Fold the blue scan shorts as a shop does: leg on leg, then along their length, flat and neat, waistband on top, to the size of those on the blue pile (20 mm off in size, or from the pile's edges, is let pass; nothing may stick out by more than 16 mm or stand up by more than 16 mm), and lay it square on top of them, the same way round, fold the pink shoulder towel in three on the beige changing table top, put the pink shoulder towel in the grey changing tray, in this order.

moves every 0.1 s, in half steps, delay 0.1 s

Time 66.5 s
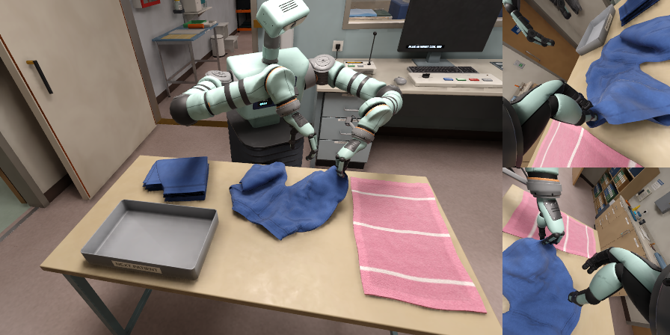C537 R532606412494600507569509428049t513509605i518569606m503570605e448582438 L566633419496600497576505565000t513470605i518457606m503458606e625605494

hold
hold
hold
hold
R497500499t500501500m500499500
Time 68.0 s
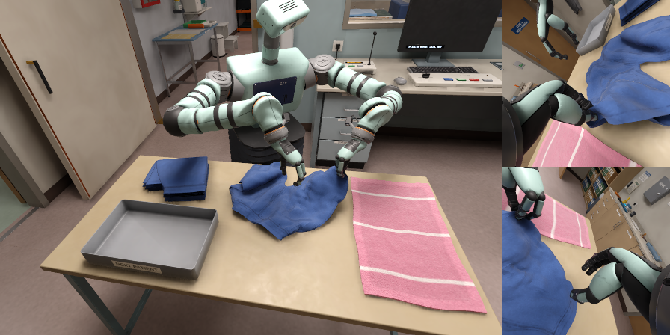C537 R523622399498600502561503421040t512513604i518565605m504566605e439593440 L566633419496600497576505565000t513470605i518457606m503458606e625605494

R470544464493510498500
R471542466493508498500
R475536471495508498500
R479530476497508497500
R485522482497506497500
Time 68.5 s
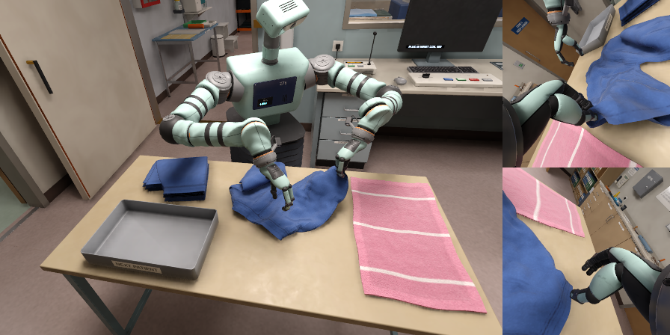C537 R515634389502600497554497416040t512513604i518566605m504566605e435600442 L566633419496600497576505565000t513470605i518457606m503458606e625605494

R490514489
R494506496
R497500499498502501500
hold
R501496502500500500500
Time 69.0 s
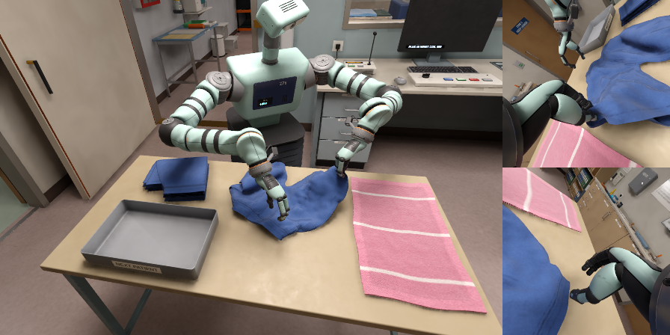C537 R512638385503600495551495414040t512513604i518566605m504566605e433603442 L565633419496600497576505565000t513470605i518457606m503458606e625605494

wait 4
R501496504
hold
hold
hold
R501500502
R501504502
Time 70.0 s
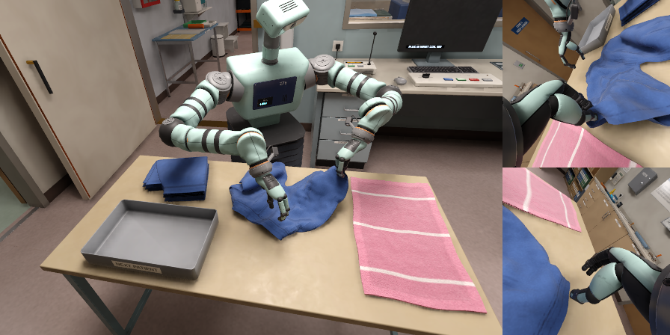C537 R512638385503600496551495414040t512513604i518566605m504566605e434603442 L566633419496600497576505565000t513470605i518457606m503458606e625605494

R500510500
R501516497
R503524497
R503530497
R503534497
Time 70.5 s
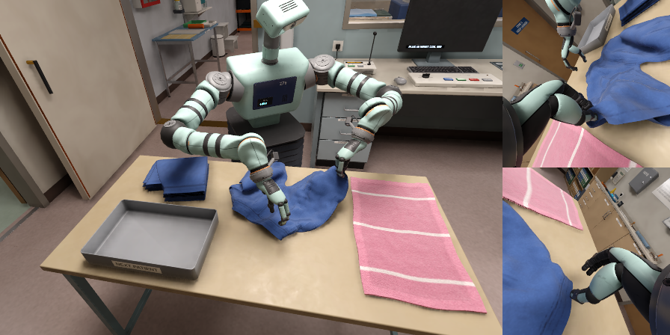C537 R513643384503600496551495414040t512513604i518566605m504566605e434605442 L566633419496600497576505565000t513470605i518457606m503458606e625605494

R503538497
R502536495
R502532495
R502526499
R502518499
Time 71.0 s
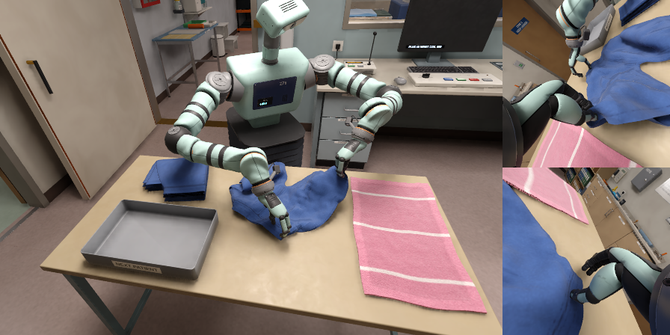C537 R514654382503600496551495414040t512513604i518566605m504566605e436611443 L566633419496600497576505565000t513470605i518457606m503458606e625605494

R502510499
R500506500
hold
hold
hold
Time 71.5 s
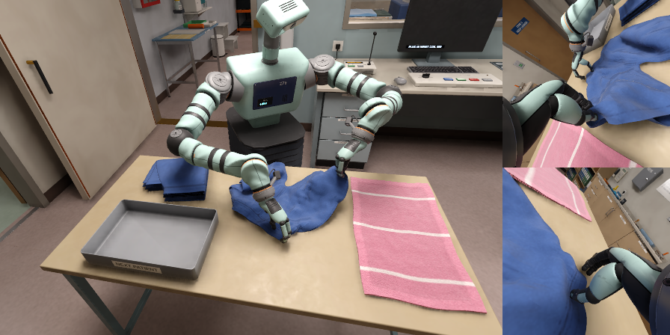C537 R514657382503600496551495414040t512513604i518566605m504566605e437613443 L566633419496600497576505565000t513470605i518457606m503458606e625605494

hold
R501500502
R501504502
R499504503
R499504503
hold
Rt501500500
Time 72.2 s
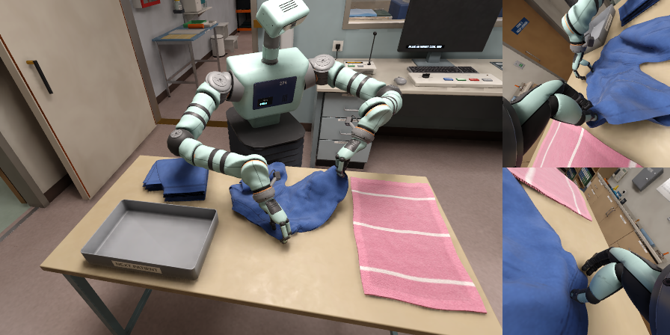C537 R514658382503600496551495414039t512514604i518566605m504566605e437614443 L566633419496600497576505565000t513470605i518457606m503458606e625605494

hold
Rt501499501
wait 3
Rt500505500i500495500m500495500
hold
R501502502m500495500
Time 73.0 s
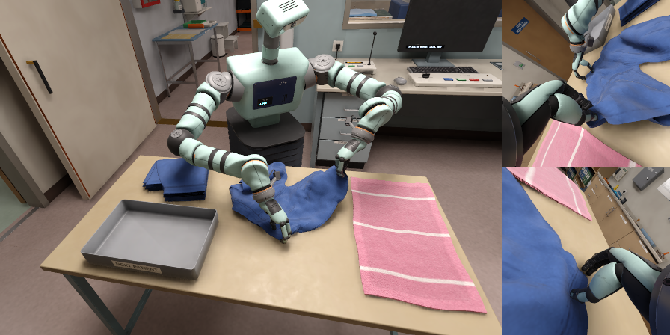C537 R514658382503600496551495414037t512514605i518563605m504563605e438613443 L566633419496600497576505565000t513470605i518457606m503458606e624605494

Rt500505500i500496500m500495500
Rt501505500i500496500m500495500
Rt501505500i500496500m500495500
R499504503t501506500i500496500m500495500
Rt500506500i500496500m500495500
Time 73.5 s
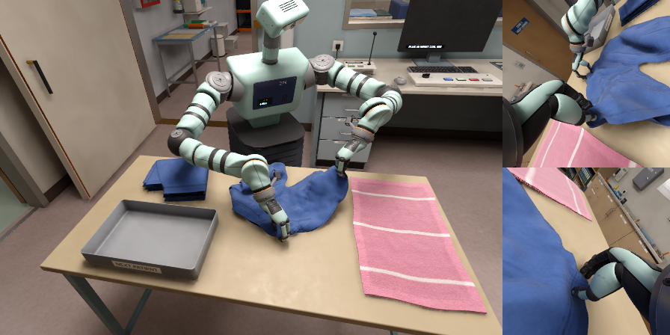C537 R514658382503600496551495414026t512518605i518557605m504556605e438613443 L566633419496600497576505565000t513470605i518457606m503458606e624605494

Rt500507500i500496500m500495500
Rt500507499i500495500m500495500
R500502500t500507499i500495500m500495500
Rt501507500i500495500m500495500
Ri500494500m500495500
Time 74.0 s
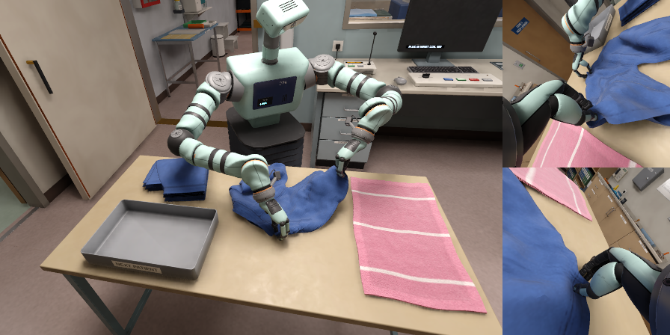C537 R514658382503600496551495414013t512525605i518552606m504549605e437614443 L566633419496600497576505565000t513469605i518457606m503458606e624605494

Rt501505500i500494500m500494500
Rt500507500i500494500m500494500
Rt500508499i500493499m500494499
Rt500508499i500493498m500494499
Rt501503499i500493498
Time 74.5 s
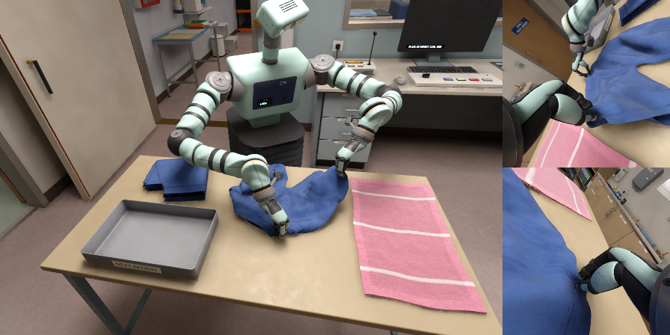C537 R514658382503600496551495414002t512529606i518545606m503542606e437614443 L566633419496600497576505565000t513469605i518457606m503458606e624605494

R498504501m500496499
Rt501513496i498494497m501495497
R499502503t503530487i497484492m501491494
Rt506543475i496475485m502486490
Rt508545470i497472482m501483489
hold
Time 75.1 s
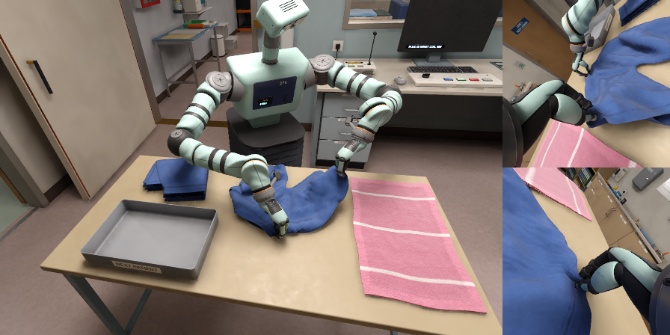C537 R514658382503600496551495414000t512531605i518543605m504542606e437614443 L566633419496600497576505565000t513469605i518457606m503458606e625605494

hold
R499502503
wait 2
R500496500 L499492503
R500490500 L499486504500498500500
R501476502500498500500 L503478508
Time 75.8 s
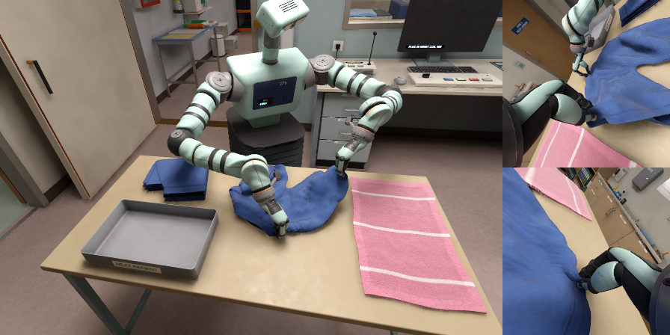C537 R514658382503600496551495414000t512532605i518543605m503541606e437614443 L565633419496600497576505565000t513469605i518457606m503458606e625605494

R501460504500496500500 L505468513500496500500
R505444502500494500500 L506454517500494500500
R509434501499492498500 L507444519500494500500
R511428500497492499500 L507438521499490503500
R515424499495490498500 L508434523499488503500
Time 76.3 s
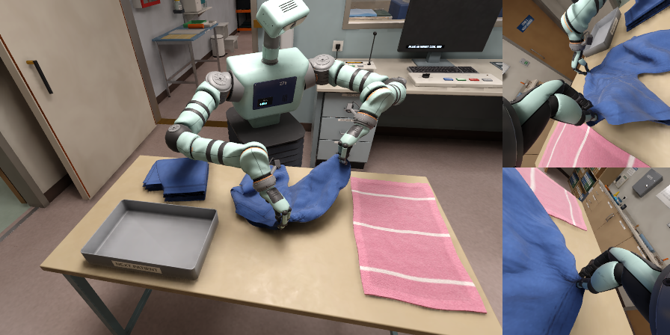C537 R516645381504600495556494417000t511532605i518543605m503541606e437608442 L567621422496600496572506569000t513469605i518457606m503458606e627599496

R518422498494490496500 L507430525499488503500
R523422498494490494500 L505428526497488503500
R527422497494488494500 L505428528497488503500
R530424496494488496500 L505428528496488501500
R533426497494488496500 L505430528496488501500
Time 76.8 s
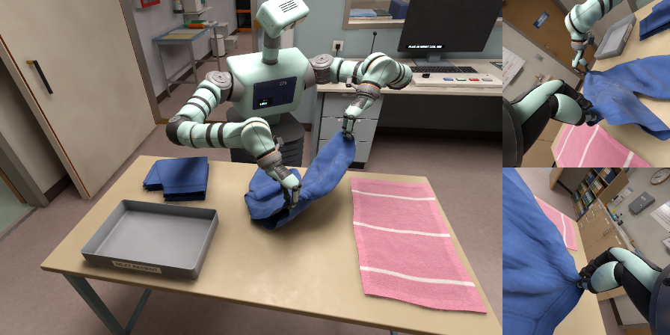C537 R522624380509599491563487424000t511532605i518543605m503541606e440600440 L569603429494600493563509577000t513469605i518457606m503458606e631587500

R533426497494490494500 L505430528497488503500
R533426497494490494500 L503428527497486503500
R533424497492488494500 L502428525497486503500
R531424498494488494500 L502430523497486503500
R528426496494488494500 L500430523497486503500
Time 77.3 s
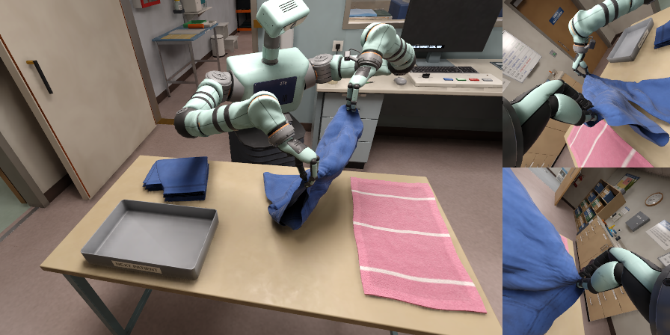C537 R532604378515598486571480432000t511533605i518543605m503541606e449592437 L570584435493599488552514584000t513469605i518457606m503458606e633575506

R528426496494488494500 L500430523496486501500
R529426498493488492500 L499430522496484501500
R529426498493486492500t508542471 L496432520496484501500
R530426496494486494500 L496432520496484501500
R528432496494488494500 L496436518496484501500
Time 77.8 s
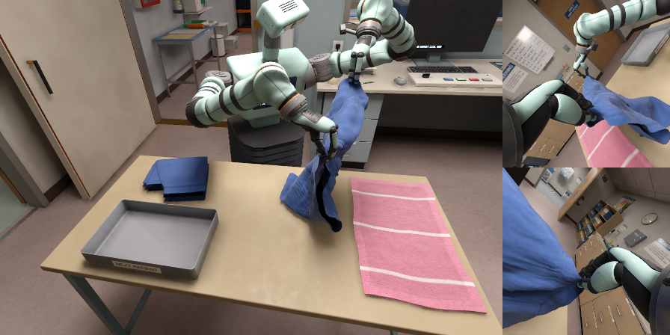C537 R540584376523596484577472443000t511533605i518543605m503541606e459584437 L570565440493598484539517590000t513469605i518457606m503458606e631564509

R525438498495490493500 L498442518496486501500
R521448499495492493500 L496452514496488501500
R515460501496494495500 L496462512496490501500
R509472501497496497500 L496474508498494501500
R504482501497498499500 L498484505
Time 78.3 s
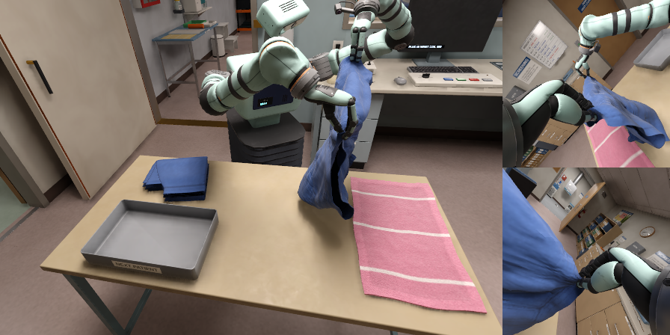C537 R547571375529594483580466450000t511533605i518543605m503541606e471575438 L569552444494598480528521594000t513469605i518458606m503457606e628555512

R501492502
L499496503
hold
R497496503
hold
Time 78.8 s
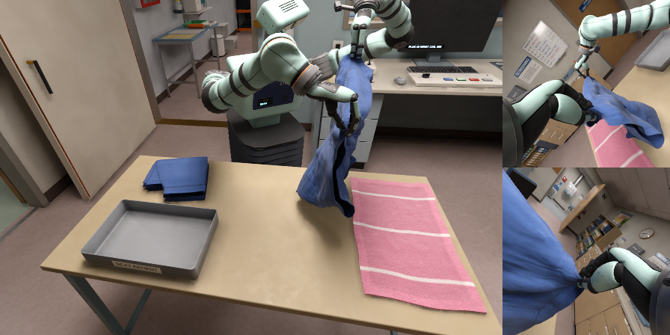C537 R547569375529594482580466451000t511533605i518543605m503541606e472574439 L569551444494598480528521594000t513469605i518458606m503457606e627553512

hold
hold
hold
hold
hold
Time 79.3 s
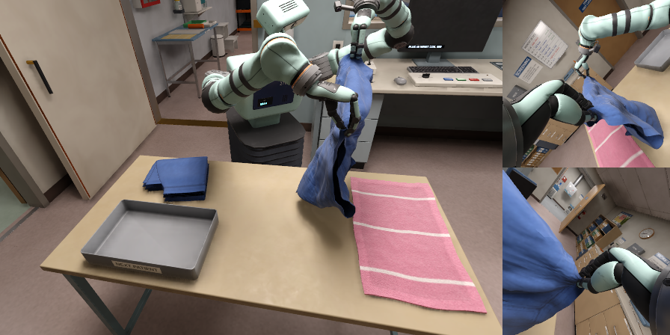C537 R547569375529594482580466451000t511533605i518543605m503541606e472574439 L569551444494598480528521594000t513469605i518458606m503457606e627554512

R496496506
hold
R497498503
hold
hold
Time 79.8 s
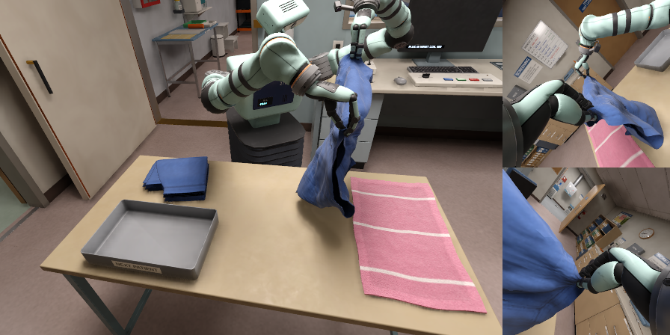C537 R547569375529594482580466451000t511533605i518543605m503541606e472574439 L569551444494598480528521594000t513469605i518458606m503457606e627554512

hold
hold
hold
hold
hold
hold
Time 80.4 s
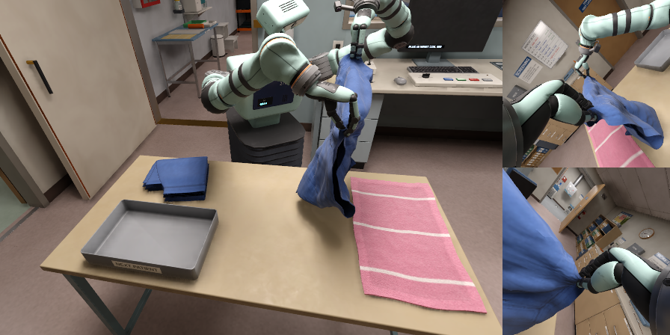C537 R547569375529594482580466451000t511533605i518543605m503541606e472574439 L569551444494598480528521594000t513469605i518458606m503457606e627554512

hold
hold
hold
hold
hold
hold
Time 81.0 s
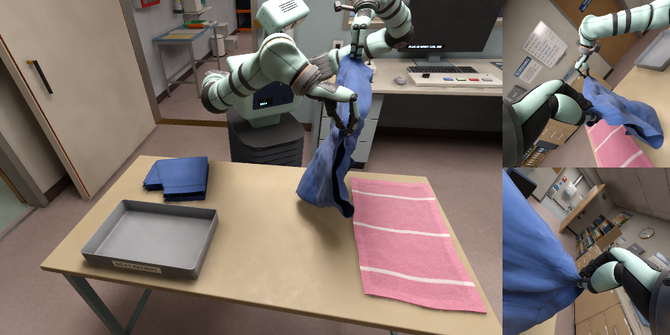C537 R547569375529594482580466451000t511533605i518543605m503541606e472574439 L569551444494598480528521594000t513469605i518458606m503457606e627554512

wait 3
R499500503500498500500 L495500504
R499504503 L489504504
R499512503500498500500 L482512504502498499500
R499518503500498500500 L477520506
R498528501500496500500 L468528507504500501500
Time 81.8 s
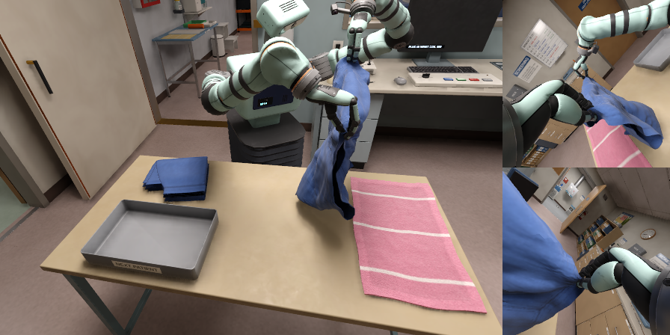C537 R547572375529594483581466452000t511533605i518543605m503541606e472575439 L566554444495598481527520594000t513469605i518458606m503457606e627554511

R498536501500494500500 L462536507
R496544501500494500500 L458544508504500499500
R494548502501494502500 L461550509503502497500
R492550503503494501500 L461554509
R491552503501494502500 L463556509502502499500
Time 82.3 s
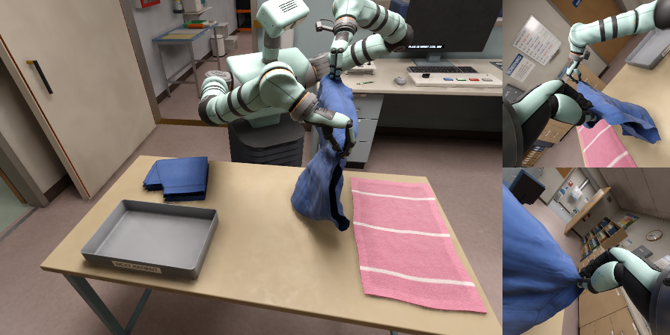C537 R547584374529594485583467456000t511533604i518543605m503541606e469583437 L556567446496599484528517595000t513469605i518458606m503457606e626555508

R489554504501494502500e484530497 L465558510504504499500
R486554503501494502500 L465558510
R484550503501496504500 L463554511503502497500
R482548504501496504500 L461552509503504497500
R479544505503494501500 L459552510504504499500
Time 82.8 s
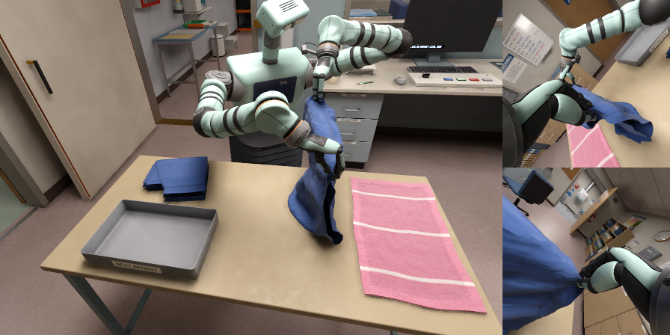C537 R543600375528595487586469460000t511533604i518543605m503541606e463592436 L546583447498599486531514594000t513469605i518458606m503457606e623559502

R475542507503494501500 L457550511504504499500
R468540507501494502500 L455548511503506497500
R465538508501494502500 L453548510
R461536509501494502500 L453548510502504499500
R456536509501494502500 L453546510504506499500e466528463
